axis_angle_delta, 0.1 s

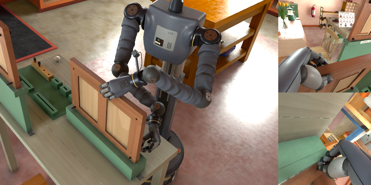R 598 170 102, 96 -25 -14, 13 81 -57, 0, tips 16 41 124, 23 48 125, 6 44 123, -11 43 56, -22 42 51. L 595 -39 380, -19 -68 -70, -94 33 -6, 18, tips 17 -31 124, 22 -65 126, 4 -64 124, -13 -62 121, -27 -60 109. Base. Camera 1400 509 1194, -69 -33 -65, -51 86 10

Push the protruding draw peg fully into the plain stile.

right position: 1.7 -0.8 -0.2; rotation: -0.66 -0.07 -0.75 0.6; gripper: 0.0; thumb: 0.0 1.1 -0.4; index: -0.2 -0.6 -0.2; middle: 0.0 -0.1 0.0; ring: 0.0 0.0 0.0; little: 0.0 0.0 0.0
left position: 0.4 -0.1 -0.2; rotation: 0.25 0.93 0.28 0.3; gripper: 0.3; thumb: 0.2 -3.2 -1.4; index: -0.1 1.6 -0.5; middle: 0.0 1.0 -0.5; ring: 0.1 0.4 -0.1; little: 0.0 0.2 0.0
base: 0.0 0.0 0.0
